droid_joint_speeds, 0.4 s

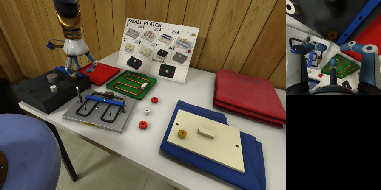R joints -10 42 18 98 -18 42 33, 515 192 100, 1 1 -100, 100 6 1, 40, tips 0 -28 133, 24 14 133, -24 14 132. Torso joints 578. Camera 109 -271 416, 74 30 -60, 42 -90 7

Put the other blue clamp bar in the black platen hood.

[0.55, -0.22, 0.10, 0.49, -0.11, -0.25, -0.46, 0.72, 0.000, 0.000, 0.000, 0.000, 0.000, 0.000, 0.000, 0.000, 0.000, 0.001]
